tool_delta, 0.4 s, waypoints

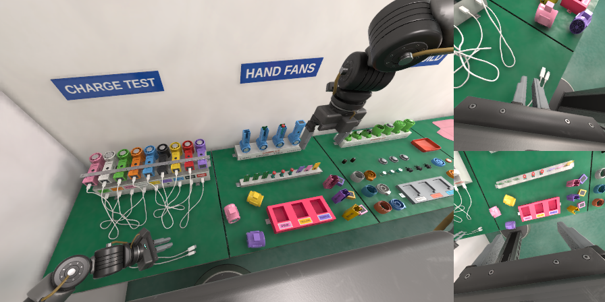R 286 359 346, 0 100 0, 98 0 19, 110. L -238 744 151, 57 73 38, 55 0 -83, 12. Base. Camera 838, 0 76 65, 100 0 0

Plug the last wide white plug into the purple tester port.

R500500500 L495541545488502513500 B500500500
